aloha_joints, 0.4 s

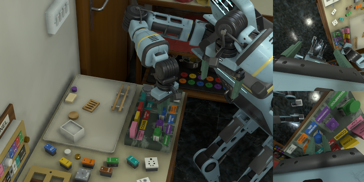R joints 136 40 -101 130 -83 82 166, 381 -139 80, 0 0 -100, 97 22 0, 23. L joints 170 31 -88 88 133 -115 80, 399 159 434, 0 -1 -100, 22 -98 1, 110. Torso joints 336. Base. Camera 1148 894 1255, -40 -65 -64, -86 50 3
[2.962, 0.549, -1.533, 1.537, 2.325, -2.012, 1.398, 1.00, 2.377, 0.697, -1.766, 2.272, -1.450, 1.423, 2.894, 0.21, 0.336, 0.000, 0.000, 0.000]

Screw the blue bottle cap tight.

[2.962, 0.549, -1.533, 1.537, 2.324, -2.012, 1.398, 1.00, 2.377, 0.697, -1.765, 2.272, -1.450, 1.423, 2.894, 0.34, 0.336, 0.000, 0.000, 0.000]
